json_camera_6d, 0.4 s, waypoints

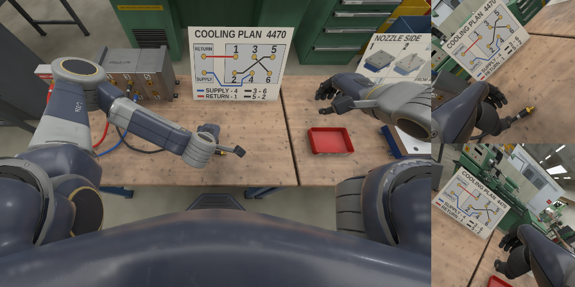R 299 -113 454, 0 21 98, 0 -98 21, 26, tips 15 26 124, 21 67 125, 4 68 126, -12 68 122, -28 70 110. L -8 1 620, 0 41 91, -16 90 -41, 26, tips 15 -26 124, 21 -67 125, 4 -67 125, -13 -68 121, -27 -70 109. Base. Head 0 66. Camera 1521, 0 -41 -91
{"right": {"position": [0.299, -0.113, 0.454], "rotation": [-1.000, -0.003, 0.001, 0.003, -0.978, 0.208], "gripper": 0.026, "thumb": [0.015, 0.026, 0.124], "index": [0.021, 0.067, 0.125], "middle": [0.004, 0.068, 0.126], "ring": [-0.012, 0.068, 0.122], "little": [-0.028, 0.070, 0.110]}, "left": {"position": [-0.008, 0.001, 0.620], "rotation": [0.988, 0.143, -0.064, -0.156, 0.900, -0.407], "gripper": 0.026, "thumb": [0.015, -0.026, 0.124], "index": [0.021, -0.067, 0.125], "middle": [0.004, -0.067, 0.125], "ring": [-0.013, -0.068, 0.121], "little": [-0.027, -0.070, 0.109]}, "base": [0.000, 0.000, 0.000], "head": [0.000, 1.150]}

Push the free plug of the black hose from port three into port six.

{"right": {"position": [0.299, -0.113, 0.455], "rotation": [-1.000, -0.003, 0.000, 0.003, -0.978, 0.208], "gripper": 0.026, "thumb": [0.015, 0.026, 0.124], "index": [0.021, 0.067, 0.125], "middle": [0.004, 0.068, 0.125], "ring": [-0.012, 0.067, 0.122], "little": [-0.028, 0.069, 0.110]}, "left": {"position": [-0.012, 0.012, 0.641], "rotation": [0.986, 0.152, -0.067, -0.166, 0.898, -0.407], "gripper": 0.026, "thumb": [0.015, -0.026, 0.124], "index": [0.021, -0.067, 0.125], "middle": [0.004, -0.067, 0.125], "ring": [-0.012, -0.068, 0.121], "little": [-0.027, -0.070, 0.109]}, "base": [0.000, 0.000, 0.000], "head": [0.001, 1.149]}
